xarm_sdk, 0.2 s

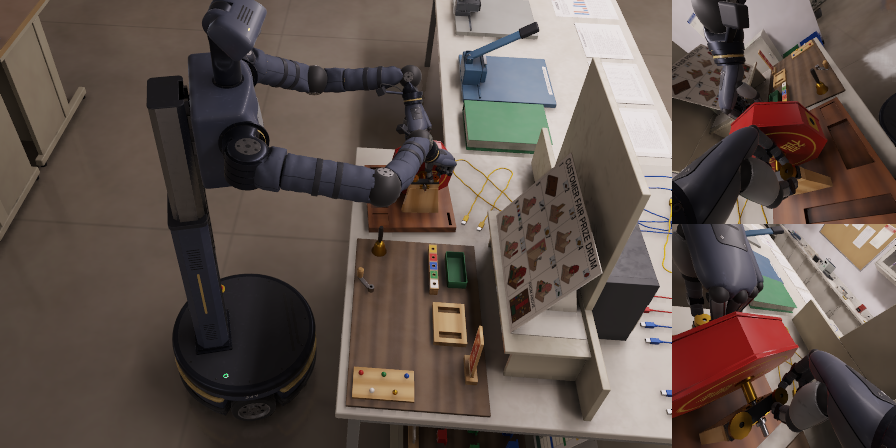R 648 -15 176, 0 0 -100, 91 41 0, 9, tips 14 29 124, 16 62 126, 6 45 63, -10 43 56, -22 42 51. L 609 142 176, 0 0 -100, -8 100 0, 9, tips 16 -30 124, 15 -63 125, 6 -45 62, -10 -42 56, -22 -42 51. Base. Camera 45 -1425 1535, 14 67 -73, 98 -18 2
right.set_servo_cartesian([648.0, -15.1, 175.6, -180.0, 0.1, 114.3])
right.set_gripper_position(82)
right.move_thumb(13.8, 29.2, 124.4)
right.move_index(16.5, 62.1, 125.7)
right.move_middle(6.1, 44.9, 63.0)
right.move_ring(-10.1, 43.3, 55.6)
right.move_little(-21.8, 42.0, 50.8)
left.set_servo_cartesian([609.0, 142.2, 175.5, 179.9, -0.2, -175.5])
left.set_gripper_position(79)
left.move_thumb(16.4, -29.7, 124.1)
left.move_index(15.3, -62.5, 125.0)
left.move_middle(6.5, -44.7, 62.4)
left.move_ring(-9.7, -42.0, 56.2)
left.move_little(-21.9, -42.0, 50.8)
base.move(0.0, 0.0, 0.0)

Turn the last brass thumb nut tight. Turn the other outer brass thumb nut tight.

right.set_servo_cartesian([648.0, -15.3, 176.4, -179.9, 0.1, 118.1])
right.set_gripper_position(72)
right.move_thumb(13.3, 28.2, 124.4)
right.move_index(16.4, 62.2, 125.8)
right.move_middle(6.1, 45.0, 63.0)
right.move_ring(-10.2, 42.0, 55.6)
right.move_little(-21.4, 41.9, 50.8)
left.set_servo_cartesian([610.0, 141.5, 176.3, 179.9, -0.2, -169.8])
left.set_gripper_position(62)
left.move_thumb(16.4, -29.6, 124.1)
left.move_index(15.3, -63.1, 125.0)
left.move_middle(6.5, -44.7, 62.3)
left.move_ring(-9.8, -42.2, 56.1)
left.move_little(-21.6, -42.0, 50.6)
